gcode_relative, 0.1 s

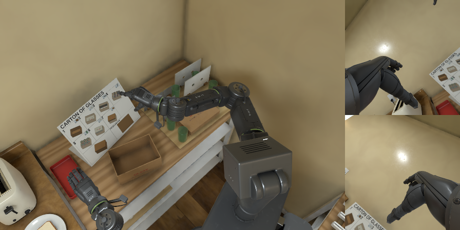R 593 -167 1401, 78 13 -62, 61 10 79, 60, tips 13 -11 103, 13 88 104, 5 37 62, -8 33 56, -18 33 50. L 567 144 1287, 71 -20 -67, -65 18 -74, 81, tips 13 10 103, 18 -89 104, 3 -90 105, -10 -90 102, -24 -88 86. Base. Camera 114 280 2173, 31 -50 -81, -85 -53 0

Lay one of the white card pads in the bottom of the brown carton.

T1 G91 G1 X-0.3 Y0.6 Z0.2
T2 G91 G1 X-0.2 Y0.6 Z0.1
M100 (base) 14.9 -8.6 -2.9
